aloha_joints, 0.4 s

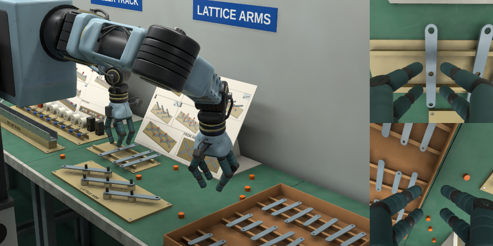R joints 67 99 -97 130 71 -57 -77, 326 -366 131, 13 6 -99, -38 93 1, 24, tips 18 -20 131, 19 20 131, -19 20 131, -19 -20 131. L joints 79 41 -114 98 -104 61 -29, 435 179 52, -1 0 -100, -1 -100 0, 22, tips 19 19 131, 19 -19 131, -19 -19 131, -19 20 131. Torso joints 792. Base. Camera -491 -1167 662, 63 70 -32, 74 -67 1
[1.382, 0.723, -1.988, 1.708, -1.809, 1.063, -0.503, 0.20, 0.019, 0.019, 0.131, 0.019, -0.019, 0.131, -0.019, -0.019, 0.131, -0.019, 0.020, 0.131, 1.171, 1.732, -1.689, 2.273, 1.240, -0.998, -1.341, 0.22, 0.018, -0.020, 0.131, 0.019, 0.020, 0.131, -0.019, 0.020, 0.131, -0.019, -0.020, 0.131, 0.792, 0.000, 0.000, 0.000]

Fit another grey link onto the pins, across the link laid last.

[1.334, 0.694, -1.999, 1.654, -1.833, 1.022, -0.504, 0.20, 0.019, 0.020, 0.131, 0.019, -0.019, 0.131, -0.019, -0.019, 0.131, -0.019, 0.020, 0.131, 1.171, 1.732, -1.689, 2.273, 1.241, -0.998, -1.341, 0.22, 0.019, -0.020, 0.131, 0.019, 0.020, 0.131, -0.019, 0.020, 0.131, -0.019, -0.020, 0.131, 0.792, 0.000, 0.000, 0.000]
